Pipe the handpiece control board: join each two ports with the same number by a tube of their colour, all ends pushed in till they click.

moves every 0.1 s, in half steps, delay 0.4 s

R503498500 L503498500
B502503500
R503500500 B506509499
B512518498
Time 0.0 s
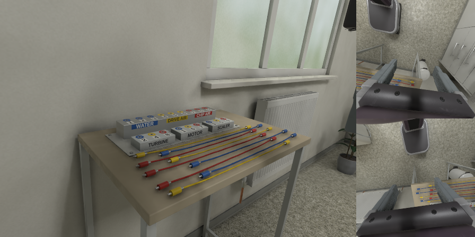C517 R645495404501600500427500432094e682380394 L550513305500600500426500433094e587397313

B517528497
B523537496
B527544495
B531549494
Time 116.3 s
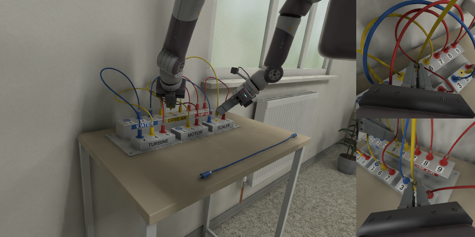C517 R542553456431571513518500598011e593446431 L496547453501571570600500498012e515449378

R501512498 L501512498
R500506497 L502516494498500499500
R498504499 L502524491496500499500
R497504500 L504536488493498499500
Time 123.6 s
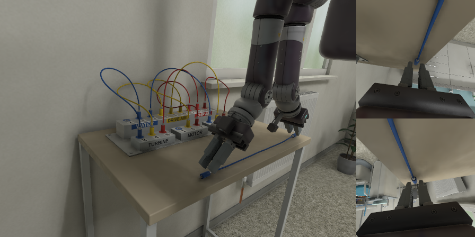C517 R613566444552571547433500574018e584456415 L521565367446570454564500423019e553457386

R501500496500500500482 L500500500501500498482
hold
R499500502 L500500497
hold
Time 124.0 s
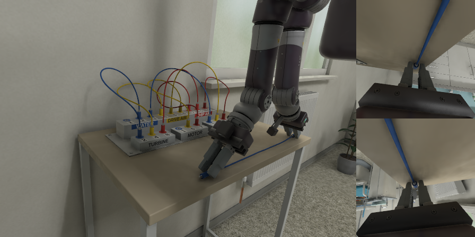C517 R613567444552571548433500574018e584457415 L521567367445570454564500423019e553458386

hold
hold
R500488500502506504500 L500488497503498500500
R501472498501512508500 L501474496507496498500
R503450497501520514500 L501454496511494496500
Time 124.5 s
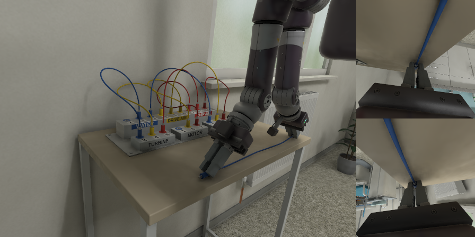C517 R613567444552571548433500574010e584457415 L521567368446571455564500423011e553458386

R504436495502528517500 L501438496514490496500
R504434495503530518500 L501436496515488494500
R504438495505532519500 L501442496516486493500
R502446494505532519500 L501450496516486493500
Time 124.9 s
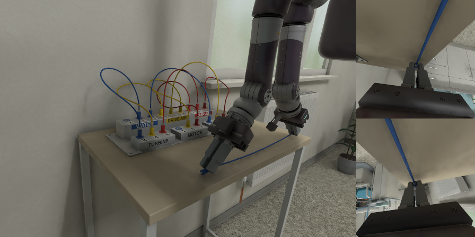C517 R613563444552573545437497578010e585454415 L521563367447573456566502425011e552454386

R501452496504532521500 L500454497516486493500
R501454496504532521500 L500458497518484494500
R501454496505532519500 L501458496519482492500
R499456494506530521500 L499460494518482491500
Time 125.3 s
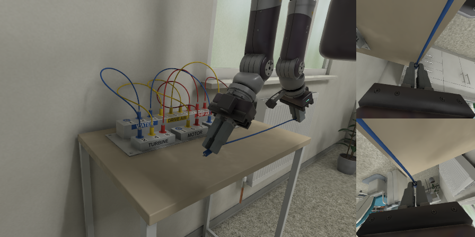C517 R614550443549580535458486590010e590437416 L521550367455581462572508431011e549437383

R498460490505530522500 L499462494518482491500
R493460489504528524500 L499462494520480491500
R487460487504526524500 L499462494520480491500
R479462481504524524500 L498462496522478489500
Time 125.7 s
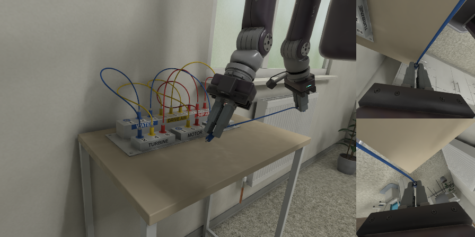C517 R614539442542587526486478596010e597421415 L521540367466589470582512444011e543420375

R472464475503520525500 L497464497521474486500
R459466472503516525500 L492466501521474486500
R449468471501512524500 L485470506523474488500
R440472472500506526500 L480472512524474489500
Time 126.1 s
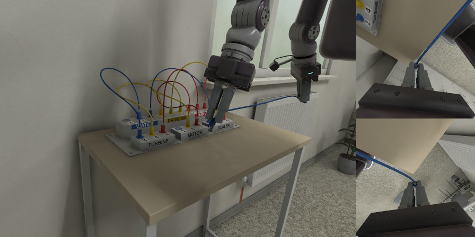C517 R611532440532592522507474596011e602413412 L521533366475594478589514457011e540412369

R432476473499502527500 L475474518524474489500
R422480473499498527500 L469478526526476490500
R413482474499494527500 L462480534526478490500
R404484476499492527500 L454482540526480490500
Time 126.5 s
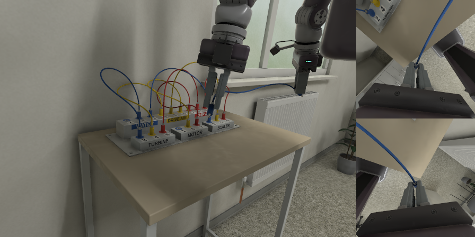C517 R600524434515597521523476594011e605402404 L518525368489599494597510480011e531400358

R397488478497492529500 L448486545528482491500
R393492480497490529500 L443490552526486493500
R393494480497490529500 L442490556526490493500
R391498482499490527500 L441492557525494495500
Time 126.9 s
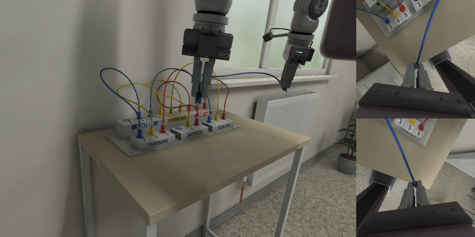C517 R585520429498598521525480595011e604399399 L511521374495599509600505496011e524397356

R393502483497490526500 L439494559527496496500
R392504487497490526500 L437498562525500497500
R392508490497490529500 L433502564525504497500
R391514492497492529500 L432506566525508497500
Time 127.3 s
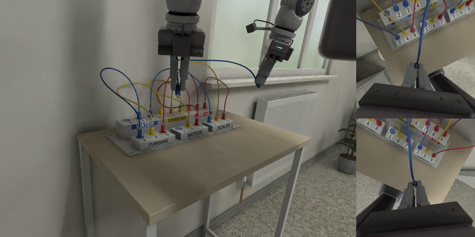C517 R559519424475595518522487597011e597401396 L497520386500596530600498507011e511398355

R394516494499492527500 L432510568526510500500
R397522497499494527500e462562508 L431516570524514502500e477534507
R401530502499496530500e464572509 L432520571526518503500e454578512
R411540508500498528500 L435530571527522501500
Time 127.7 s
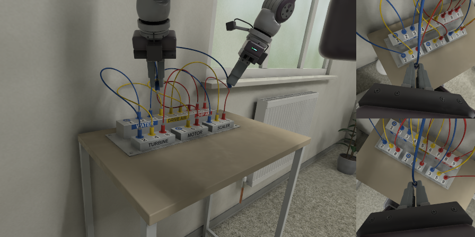C517 R536521422457589514518493598011e591410396 L483521400505589546600493503011e502406355

R426550512501500527500 L439540566527524504500
R446564513501502521500 L452552556523524506500
R466576514502504517500 L465560544518520507500
R482580509501504511500 L480564528513514506500
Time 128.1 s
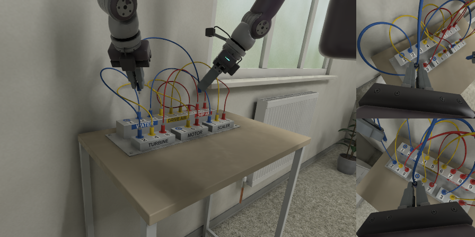C517 R516527422442580512516497599011e585420397 L470525412510581558599493491011e496417356

R496574505 L493560515
R503556500 L499546507503502503500
R504538498 L503530503
R504518498 L503512500
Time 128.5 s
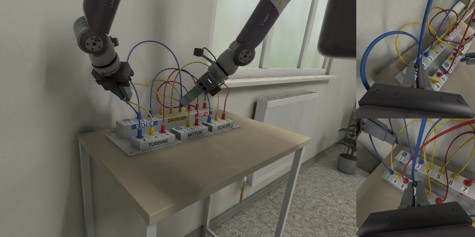C517 R505542425432572513518500598010e580440399 L460537423519572567597498474011e488441358

L503502500
R504500498
hold
hold
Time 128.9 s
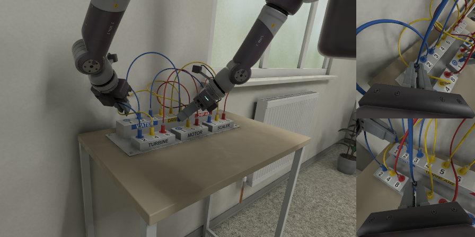C517 R504553426431571513519500598010e578453400 L460547424520571568596499472011e487455358

hold
hold
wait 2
R504498501 L504496501
hold
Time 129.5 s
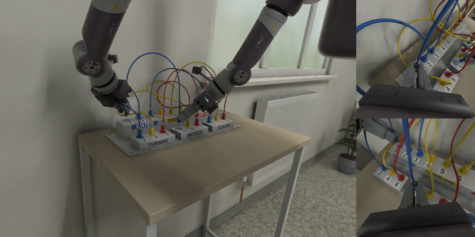C517 R505553426431571513519500598010e578453400 L460547424520571568596499473011e488456358

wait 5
R503508500499500502500 L503506500502500504500
R503520500 L503516500
R503520500 L506518499
R502512501 L506514499502500501500
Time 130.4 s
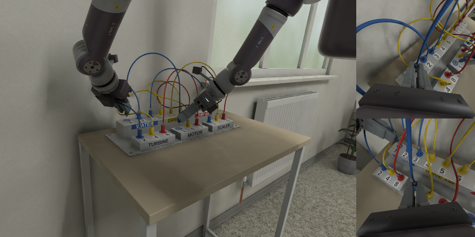C517 R505553426431571513519500598010e578453401 L460547424520571568596499473011e488455358

R503506500 L504514498499500502500
R502502501 L507522495
R499504502 L509534495493500499500
R497506503 L512542492490502500500
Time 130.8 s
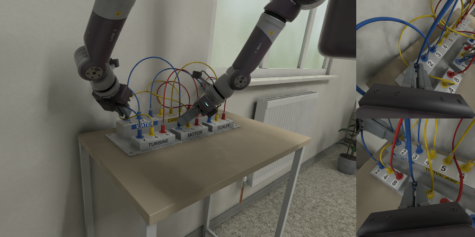C517 R505557426430571513519500598010e578457401 L460550424519570569596502472011e488459358

L512538492
L511534493
R503512500500500497500 L507520498496500499500
R507520498499500494500 L502504501498500499500
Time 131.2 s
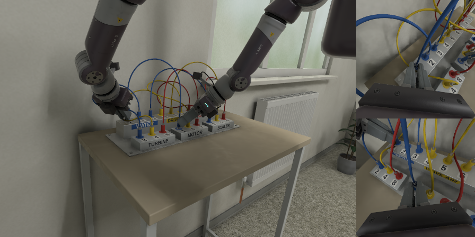C517 R505557426430570513519500598011e577458401 L460552424518570569596502473011e488461358

R514532496498500490500 L500502503
R517542495497500487500 L499504504
R517542495
R514532496498502490500 L500502503
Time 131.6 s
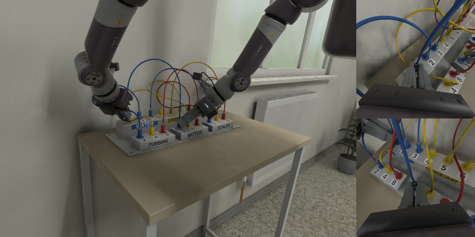C517 R505558426430570513518500598010e577458402 L460552424518570569596502472011e488463357

R508516496498502496500 L502500501500498500500
R503500500498500499500 L502498501
R501496498500500500500 L503496500
R501496498500500500500 L503496500500500503500
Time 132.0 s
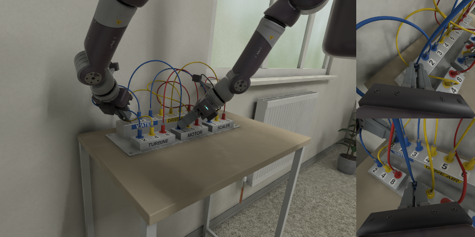C517 R505559426430570513518500598010e577460402 L460552424519570569596502472011e488463358

hold
hold
hold
hold
